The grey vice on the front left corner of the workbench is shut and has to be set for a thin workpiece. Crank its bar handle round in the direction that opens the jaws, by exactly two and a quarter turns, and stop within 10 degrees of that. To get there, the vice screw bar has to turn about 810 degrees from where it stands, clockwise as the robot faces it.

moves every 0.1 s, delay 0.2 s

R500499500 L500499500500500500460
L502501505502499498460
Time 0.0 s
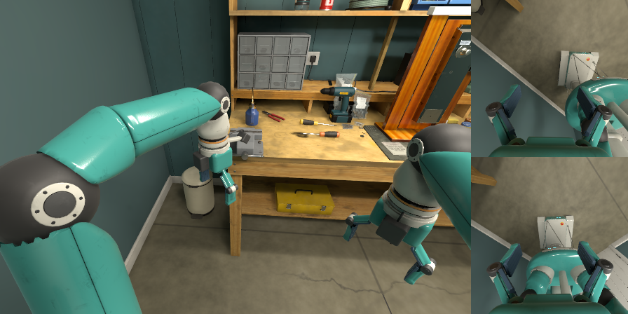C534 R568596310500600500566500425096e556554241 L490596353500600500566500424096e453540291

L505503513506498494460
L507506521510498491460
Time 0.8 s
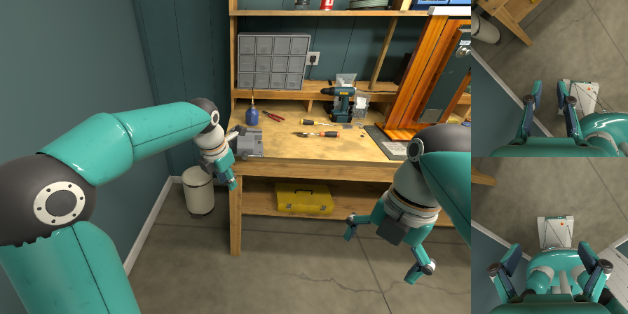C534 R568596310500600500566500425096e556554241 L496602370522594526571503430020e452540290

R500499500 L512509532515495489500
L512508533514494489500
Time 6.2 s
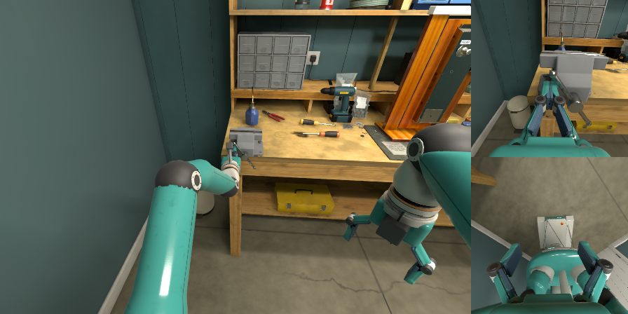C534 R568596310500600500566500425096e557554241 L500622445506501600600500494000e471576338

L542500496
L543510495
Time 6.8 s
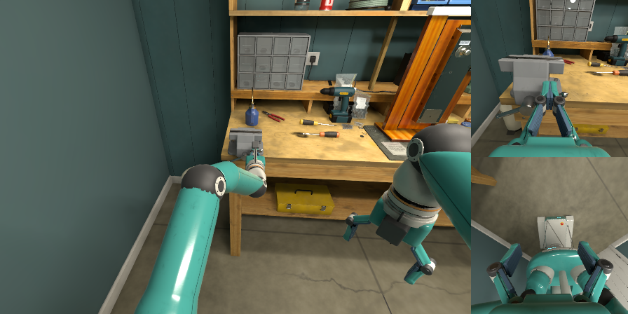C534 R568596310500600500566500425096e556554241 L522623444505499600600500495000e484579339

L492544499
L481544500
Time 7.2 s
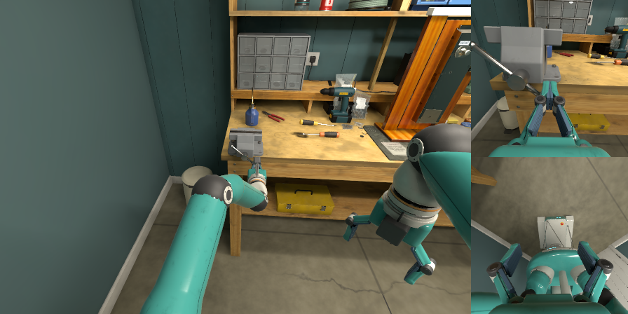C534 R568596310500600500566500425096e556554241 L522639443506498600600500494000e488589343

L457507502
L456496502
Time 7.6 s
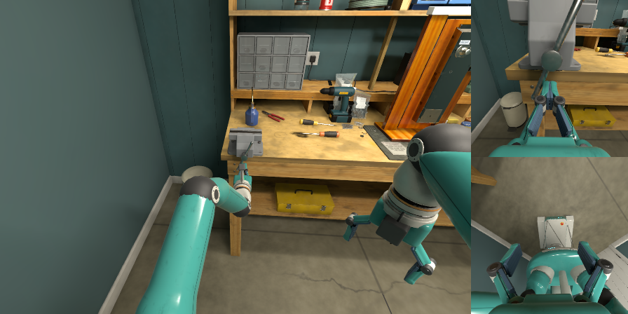C534 R567596310500600500566500425096e556554241 L508645444508499600600501492000e479592345

L477462500
L489458499
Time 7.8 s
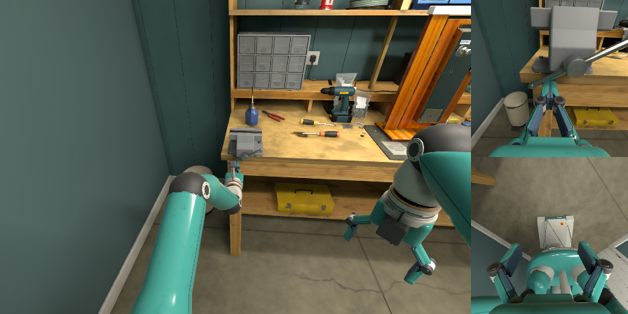C534 R568596310500600500566500425096e556554241 L500642444507500600600500493000e474588344

L502457499
L513457498
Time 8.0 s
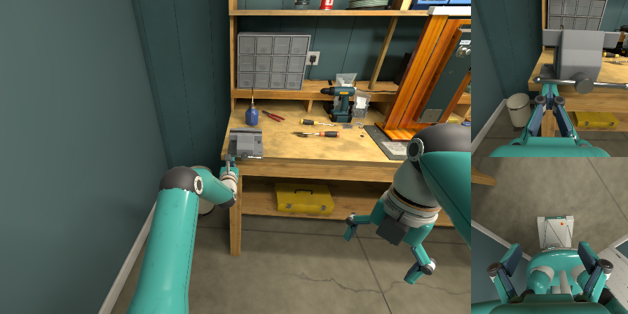C534 R568596310500600500566500425096e556554241 L496634444507501600600500493000e471582342

L525464496
L535477495
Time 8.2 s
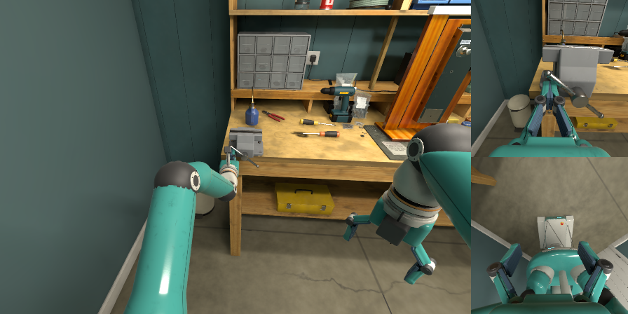C534 R568596310500600500566500425096e557554241 L498625444506501600600500494000e470577338

L540490496
L542502496
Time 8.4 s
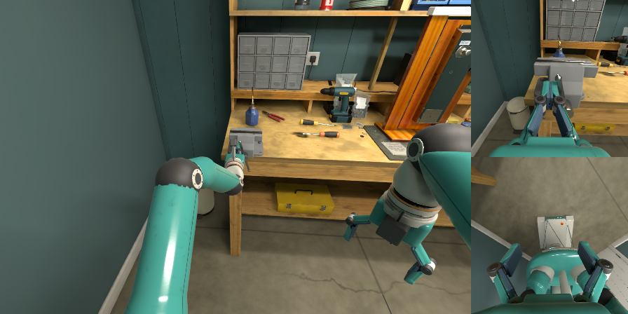C534 R568596310500600500566500425096e557554241 L504619443506501600600500494000e473573337

L541514495
L536526495
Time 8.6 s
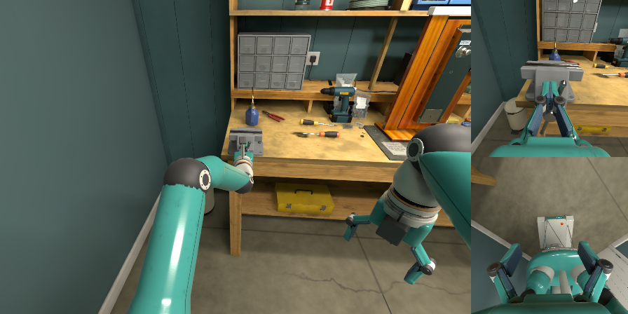C534 R568596310500600500566500425096e557554241 L512617443505500600600500495000e477573336

L526536496
L515542497
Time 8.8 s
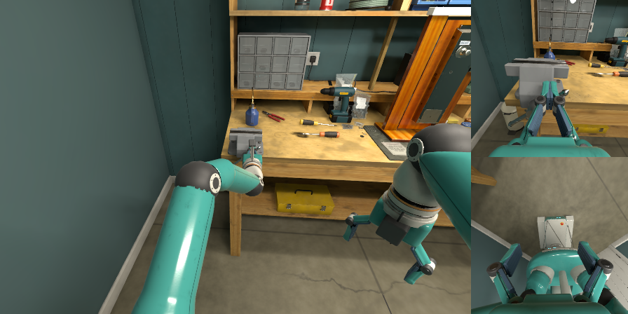C534 R568596310500600500566500425096e557554241 L520620442506499600600500494000e482575337

L503545498
L492545499
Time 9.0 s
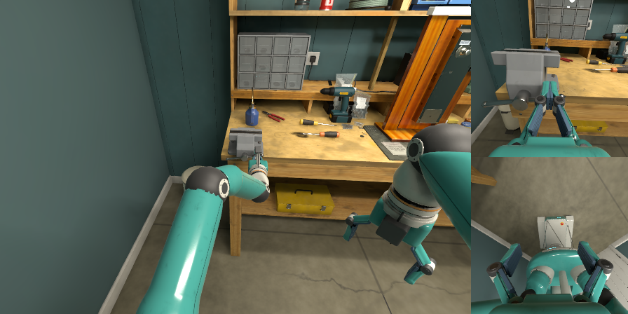C534 R568596310500600500566500425096e557554241 L524627442505499600600500495000e486580339

L484541500
L478533500
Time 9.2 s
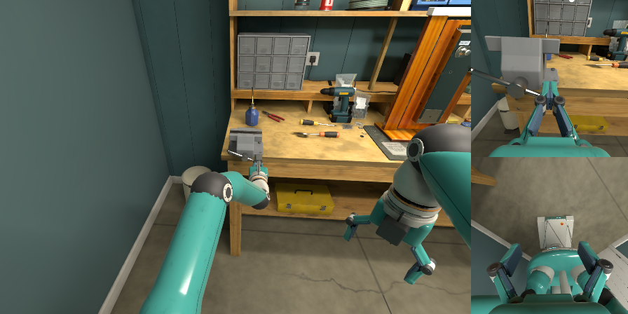C534 R568596310500600500566500425096e557554241 L524634442506498600600500494000e488586342

L479520500
L483512500
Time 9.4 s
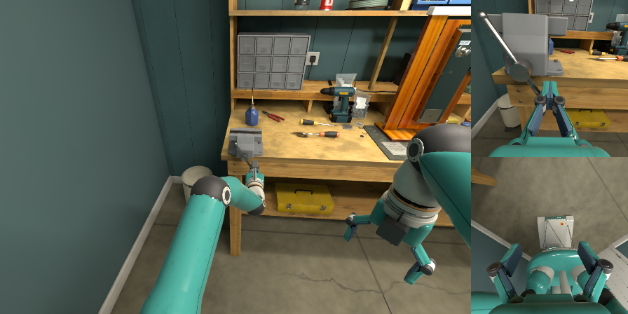C534 R568596310500600500566500425096e556554241 L520642442506499600600500494000e486590343

L490507500
hold
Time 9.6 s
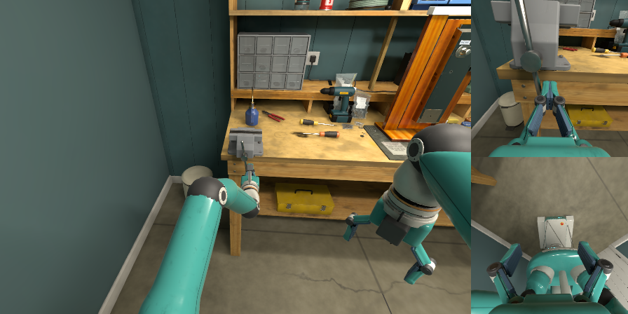C534 R568596310500600500566500425096e556554241 L516645442507499600600500493000e484592344

L498500499
hold
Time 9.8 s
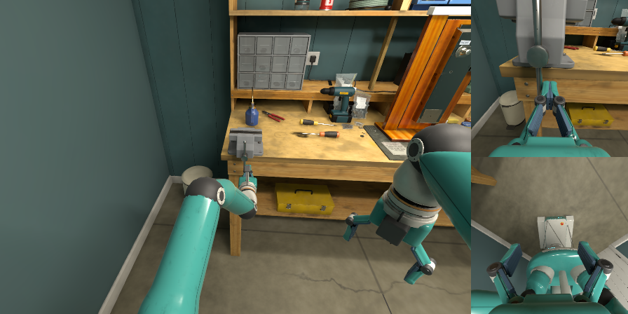C534 R568596310500600500566500425096e556554241 L515647442507500600600500493000e483593345

L499498498
L500498489
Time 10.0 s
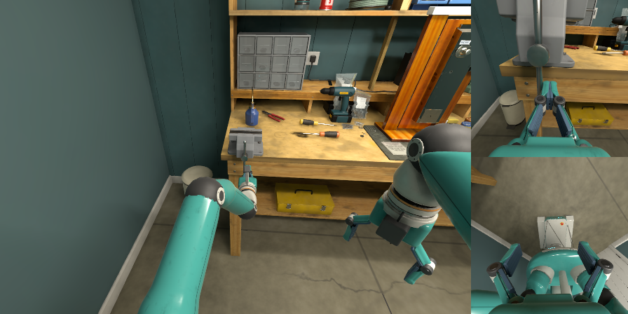C534 R568596310500600500566500425096e556554241 L514647442507500600600500493000e483593345

L501497478
L501497469
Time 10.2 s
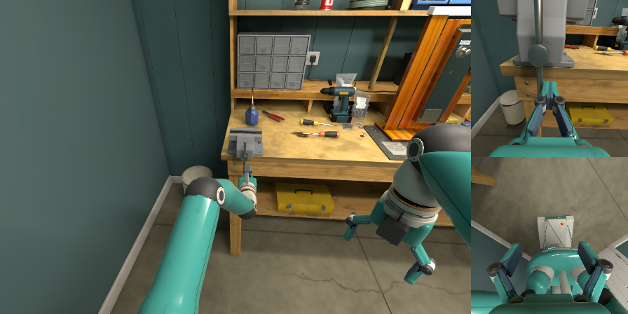C534 R568596310500600500566500425096e556554241 L514647441506500600600500494000e483592345

L500498465500500500540
L499499465500500500540
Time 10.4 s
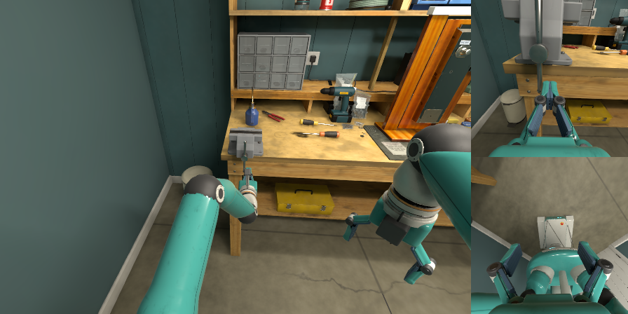C534 R568596310500600500566500425096e556554241 L515646435506500600600500494000e483590344

L498498468501500500540
L498498473501500500540
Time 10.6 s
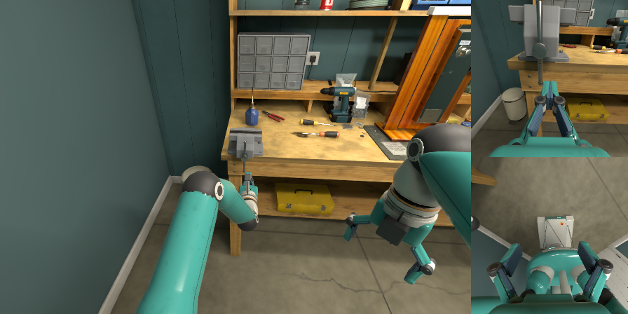C534 R568596310500600500566500425096e556554241 L515647427506501600600500494000e483586342

L499499478500500500540
L499499484500500500540
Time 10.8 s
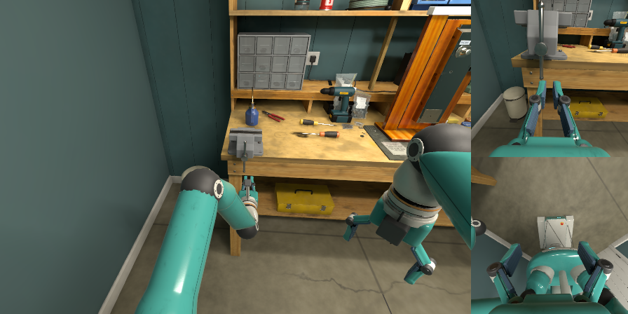C534 R568596310500600500566500425096e556554241 L514646420506500600600500494018e482584341

L499498490500500500540
L500499495500500499540
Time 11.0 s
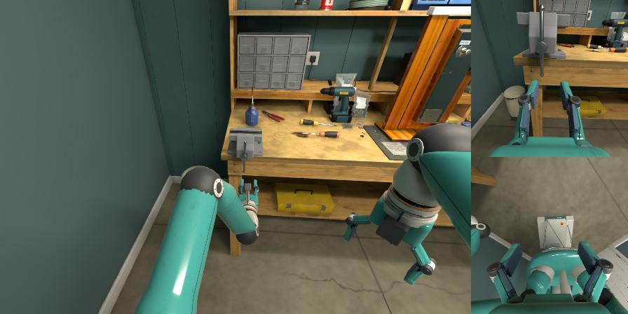C534 R568596310500600500566500425096e556554241 L514646416507500600600500493046e483582341

L500499498500500499529
L500499499500500500500
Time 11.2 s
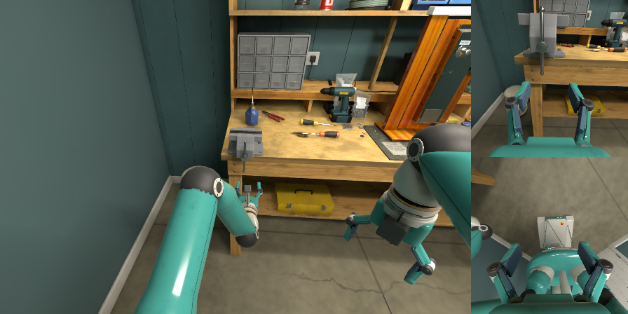C534 R568596310500600500566500425096e556554241 L514646414507500600600500493074e483581340

hold
L499499500
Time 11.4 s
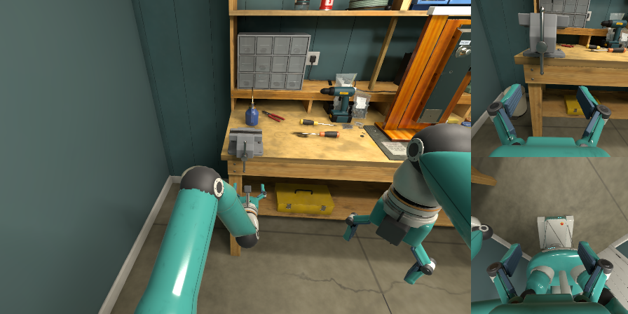C534 R568596310500600500566500425096e556554241 L514646414507500600600500493096e483581340

hold
hold
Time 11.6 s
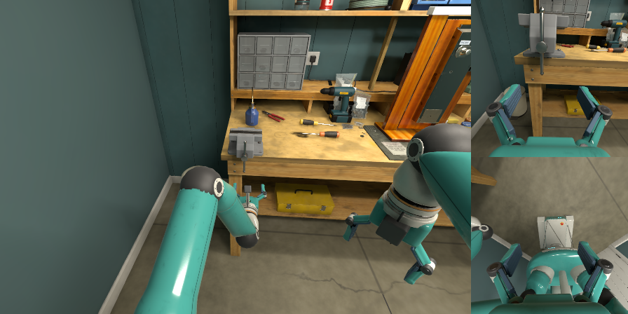C534 R568596310500600500566500425096e556554241 L514646414507500600600500493096e483581340

hold
hold
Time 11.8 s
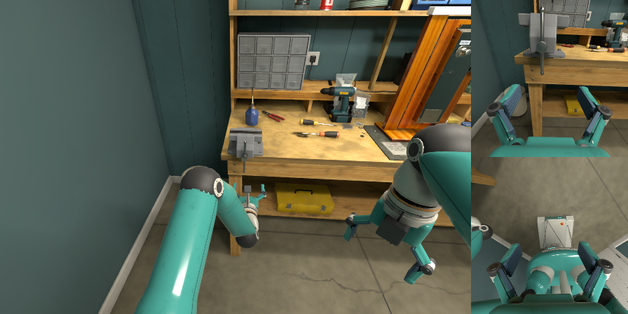C534 R568596310500600500566500425096e556554241 L514646414507500600600500493096e483581340

hold
hold
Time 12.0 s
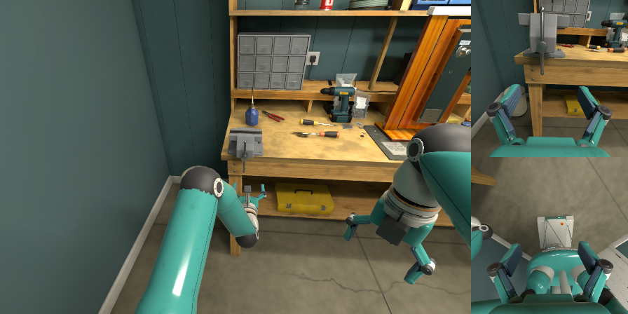C534 R568596310500600500566500425096e556554241 L514646414507500600600500493096e483581340

hold
hold
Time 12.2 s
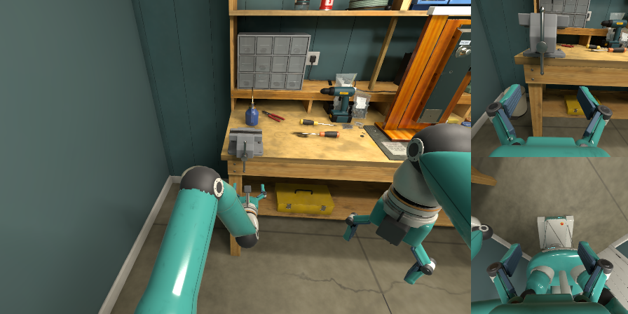C534 R568596310500600500566500425096e556554241 L514646414507500600600500493096e483581340

hold
hold
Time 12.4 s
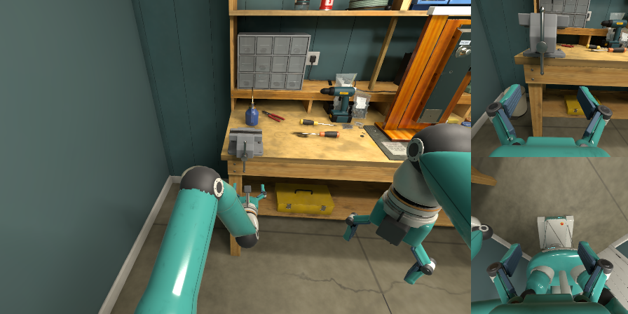C534 R568596310500600500566500425096e556554241 L514646414507500600600500493096e483581340

hold
hold
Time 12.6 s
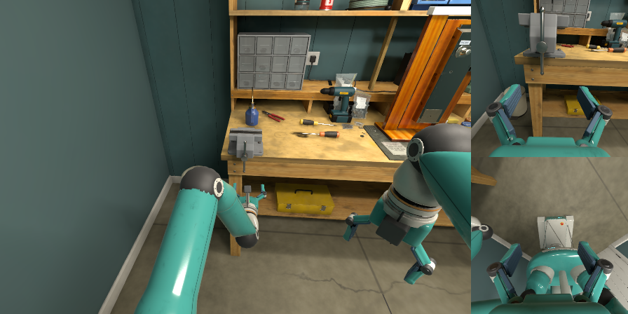C534 R568596310500600500566500425096e556554241 L514646414507500600600500493096e483581340

done
